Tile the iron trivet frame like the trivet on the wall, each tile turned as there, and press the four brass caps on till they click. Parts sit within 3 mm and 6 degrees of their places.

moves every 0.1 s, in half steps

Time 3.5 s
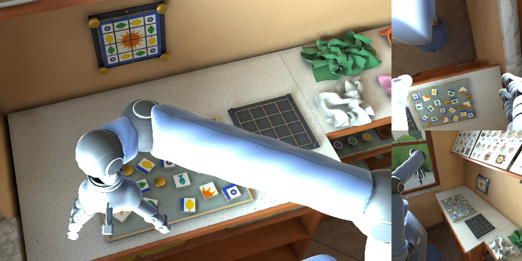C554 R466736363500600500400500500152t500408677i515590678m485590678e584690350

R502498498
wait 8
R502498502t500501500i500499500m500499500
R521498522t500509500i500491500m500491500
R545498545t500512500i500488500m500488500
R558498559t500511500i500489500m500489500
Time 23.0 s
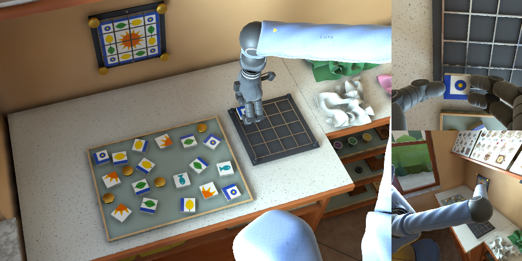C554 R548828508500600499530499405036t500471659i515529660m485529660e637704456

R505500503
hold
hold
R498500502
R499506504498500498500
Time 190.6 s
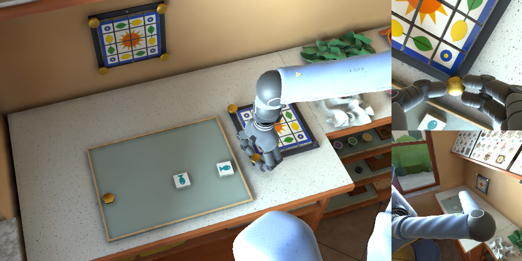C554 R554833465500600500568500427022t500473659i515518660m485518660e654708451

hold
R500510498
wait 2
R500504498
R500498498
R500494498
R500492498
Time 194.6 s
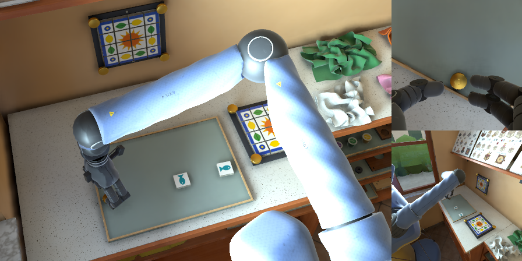C554 R442829433500600500570500428038t500469659i515530660m485530660e543705450

hold
R501514494
R502528489
R503528493
R500518498
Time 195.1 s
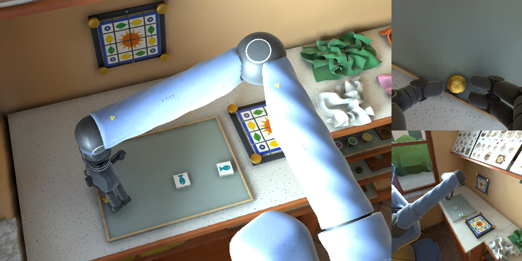C554 R442833432500600500570500428038t500469659i515530660m485530660e542708451

R500510498
R499506496
hold
hold
hold
Rt500506500i500495500m500495500
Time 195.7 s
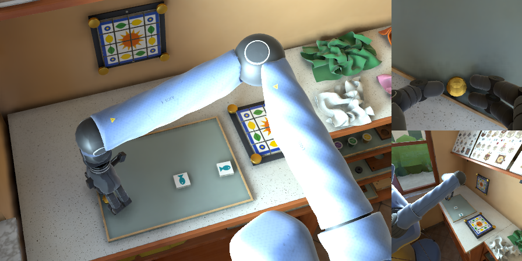C554 R442836432500600500570500428038t500469659i515530660m485530660e542710452

hold
Ri500495500m500495500
Rt500503500i500495500m500495500
Ri500495500m500495500
Rt500497500i500495500m500495500
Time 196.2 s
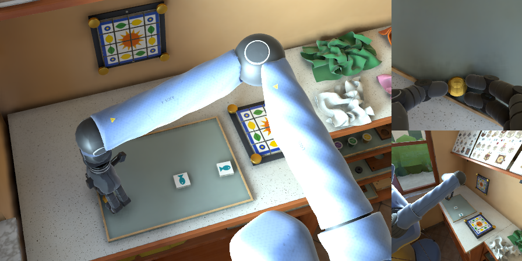C554 R442836432500600500570500428024t500475659i515522660m485522660e542710452

Ri500495500m500495500
Ri500495500m500495500
Ri500495500m500501500
Ri500495500m500502500
Rt500504499i500499499m500499499
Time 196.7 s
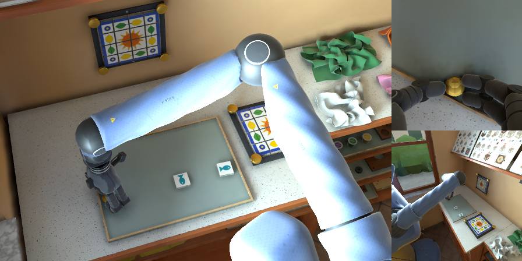C554 R442836432500600500570500428024t500471659i515516661m485520660e542710452

Rt500507498i500498498m500496499
R500498498m500495499
Ri500497498m500495499
R500492498t500506498i500496498m500494498
R502480498t500507497i500495497
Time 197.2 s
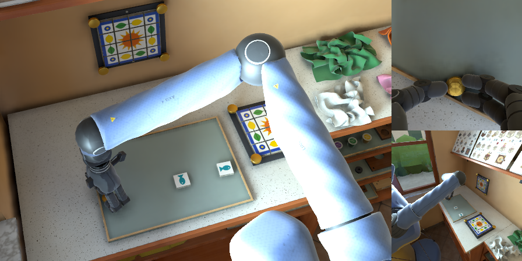C554 R442835432500600500570500428021t500474659i515517660m485518661e542709452

R513470501500496500500
R530468506500492500500t500506497m500494497
R554470515500488500500
R579476524500482500500t500507496i500494497m500493496e576472518
R594484529500482500500t500508496m500492496e588474520
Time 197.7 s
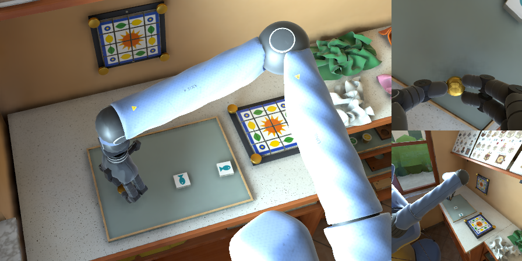C554 R457828436500600500578500437021t500474659i515517660m485518660e555702454

R599490530500482500500t500509496i500493497e593482521
R599494530500480498500
R599492530500480498500
R598492528500482498500
R598494528500482498500e596488508
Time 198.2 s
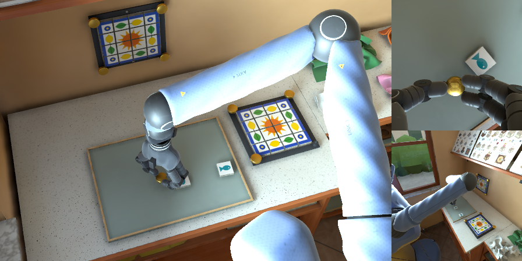C554 R485826445499600500588501452021t500474659i515517660m485518660e582698459

R596494528500482498500e593488502
R596492528500482498500e596492499
R598492528500482498500e598494497
R598492528500482500500e601498494
R597494530502480500500e598498491
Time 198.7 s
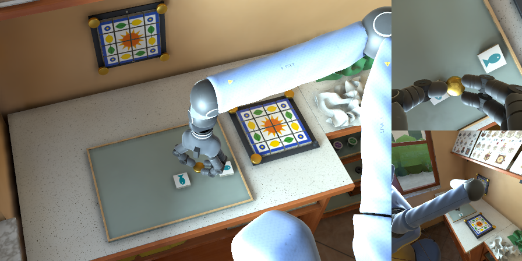C554 R513825453499600500595501469021t500474659i515516660m485518660e611695458

R597494530502480498500e595500487
R596492528500482498500e592500482
R598492528500482498500e596502479
R598492528502482498500e595506477
R598492528502482498500e594508473
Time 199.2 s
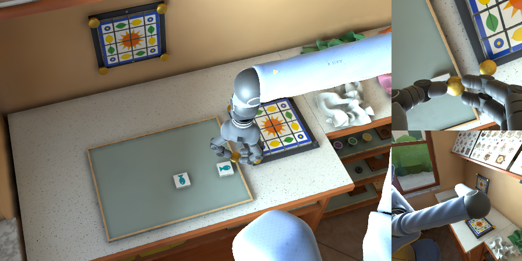C554 R541824462499600500599501487021t500474659i515516660m485518660e638695452

R596492528500482498500e594510469
R599494530500482498500i500494497m500491495e591512466
R599494530502482498500e588512464
R596492528502482498500e584514463
R596494528500482498500e582518462
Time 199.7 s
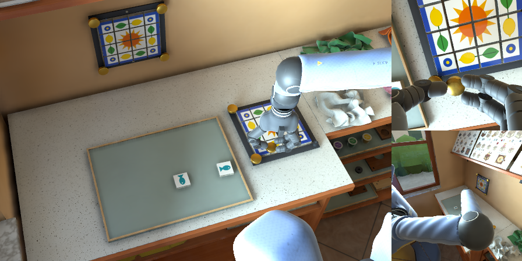C554 R568823470499600500600501505021t500474659i515516660m485518660e664698442

R596498528500482498500e579522460
R597502530502482498500e573526461
R596508528502482498500e570528462
R590510525502482498500e562528464
R579514524502480498500e553530470
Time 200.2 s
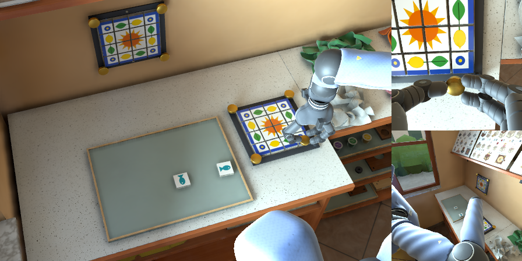C554 R595825478499600500597501523021t500474659i515516660m485518660e685705430

R561514517502482498500e538524477
R541510511502488498500e525516484
R524506507502492498500e515512493
R513504503t500509495i500495498e508508498
R504502499500498500500
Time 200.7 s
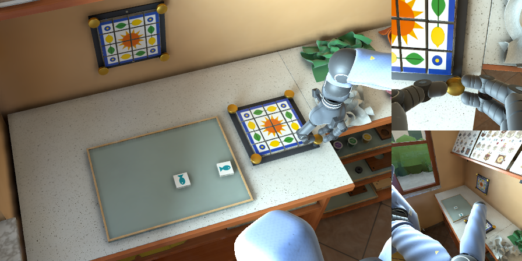C554 R604829481500600500595500532021t500474659i515516660m485518660e691709426

hold
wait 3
R500496498
R500494498
hold
R498496498
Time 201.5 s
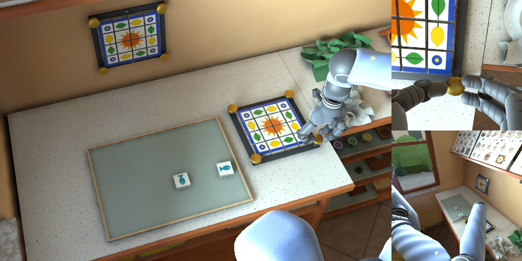C554 R604828481499600500595500532021t500474659i515516660m485518660e692709426

hold
hold
R498502498
R498506498e503522505
R498504498e504530507
